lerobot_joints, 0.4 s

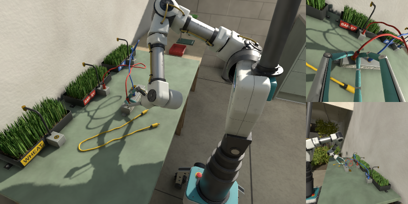R joints 120 0 -122 121 -123 99 55, 537 -33 62, 82 -30 -49, -35 -94 -1, 12, tips 0 -18 199, 7 8 197, -5 8 197. Torso joints 271. Base. Camera 175 612 666, 26 -72 -65, -94 -35 2
{"j1.pos": 120.0, "j2.pos": -0.4, "j3.pos": -121.8, "j4.pos": 121.2, "j5.pos": -123.4, "j6.pos": 99.0, "j7.pos": 54.8, "grip.pos": 7, "thumb_x.pos": 0.0, "thumb_y.pos": -17.7, "thumb_z.pos": 199.1, "index_x.pos": 6.7, "index_y.pos": 8.0, "index_z.pos": 197.3, "middle_x.pos": -4.9, "middle_y.pos": 7.8, "middle_z.pos": 197.1, "t1.pos": 270.7, "forward.pos": 0.0, "left.pos": 0.0, "turn_left.pos": 0.0}

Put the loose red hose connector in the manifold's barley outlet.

{"j1.pos": 121.4, "j2.pos": 17.9, "j3.pos": -111.8, "j4.pos": 115.2, "j5.pos": -106.8, "j6.pos": 83.9, "j7.pos": 39.8, "grip.pos": 9, "thumb_x.pos": 0.0, "thumb_y.pos": -18.5, "thumb_z.pos": 198.1, "index_x.pos": 8.7, "index_y.pos": 9.0, "index_z.pos": 197.3, "middle_x.pos": -5.2, "middle_y.pos": 8.0, "middle_z.pos": 196.9, "t1.pos": 270.9, "forward.pos": 0.2, "left.pos": 0.0, "turn_left.pos": 0.0}
